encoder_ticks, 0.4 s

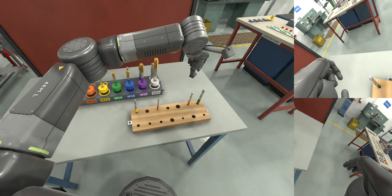R joints -39 87 91 102 92 -102 10, 328 -509 354, 0 0 -100, 100 0 0, 96, tips 15 -12 123, 21 106 124, 4 106 125, -13 107 122, -28 104 102. L joints 97 6 -83 78 65 -69 47, 549 -115 201, 4 -2 -100, -87 49 -4, 13, tips 18 -27 106, 17 -67 108, 6 -43 74, -10 -40 66, -21 -39 59. Torso joints 290. Base. Head 11 46. Camera 91 11 528, 65 13 -75, 18 -98 -1
1602,3040,3081,3213,3095,890,2159,96,15,-12,123,21,106,124,4,106,125,-13,107,122,-28,104,102,3154,2113,1100,2934,2792,1261,2577,13,18,-27,106,17,-67,108,6,-43,74,-10,-40,66,-21,-39,59,290,0,0,2048,2168,2574

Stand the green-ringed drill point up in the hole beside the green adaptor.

1600,3038,3079,3218,3094,892,2162,96,15,-12,123,21,106,124,4,106,125,-13,107,122,-28,104,102,3104,2028,1068,2874,2755,1319,2570,13,18,-27,106,17,-67,108,6,-43,74,-10,-40,66,-21,-39,59,292,0,0,2048,2168,2574
